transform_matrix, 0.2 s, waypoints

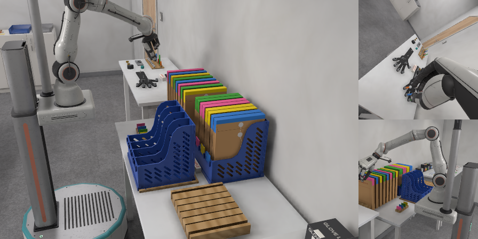R 602 286 379, 36 5 -93, 2 100 6, 15, tips 21 49 177, 34 84 178, 9 84 178, -14 57 94, -31 55 84. Base. Camera 111 -1868 958, 27 87 -42, 96 -30 0
matrix: -0.931 0.024 0.364 0.602 0.044 0.998 0.047 0.286 -0.362 0.060 -0.930 0.379; gripper: 0.015; thumb: 0.021 0.049 0.177; index: 0.034 0.084 0.178; middle: 0.009 0.084 0.178; ring: -0.014 0.057 0.094; little: -0.031 0.055 0.084
base: 0.000 0.000 0.000

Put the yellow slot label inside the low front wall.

matrix: -0.915 0.190 0.355 0.597 0.190 0.981 -0.036 0.265 -0.355 0.034 -0.934 0.382; gripper: 0.014; thumb: 0.021 0.048 0.177; middle: 0.009 0.085 0.178; ring: -0.014 0.057 0.093; little: -0.030 0.056 0.084
